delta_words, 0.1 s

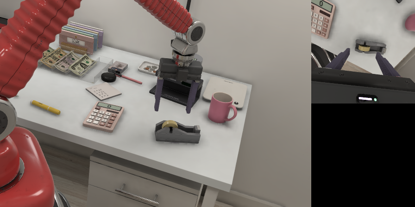R 153 659 1085, 0 100 -1, 99 0 10, 95. Camera 784, 8 51 85, 99 -14 0

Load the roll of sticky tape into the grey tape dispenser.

R left 9 up 30 near 5 tipaway 0 open 32
